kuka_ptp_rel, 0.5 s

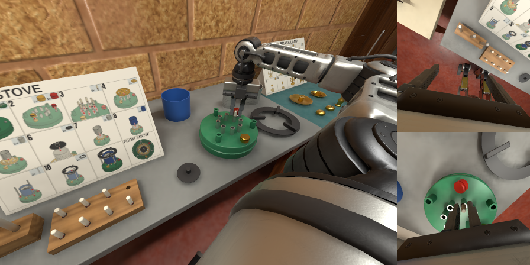R joints 103 95 -99 103 -90 95 67, 331 -499 104, 0 0 -100, -86 -52 0, 19. L joints 133 47 -108 104 121 -98 54, 393 209 274, 0 0 -100, 0 -100 0, 110. Torso joints 318. Base. Head -46 41. Camera 99 -60 419, 52 -54 -66, -72 -70 0

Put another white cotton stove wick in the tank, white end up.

R: PTP_REL {A1 1.45, A2 -0.58, A3 3.26, A4 -0.54, A5 1.02, A6 4.63, A7 0.12}
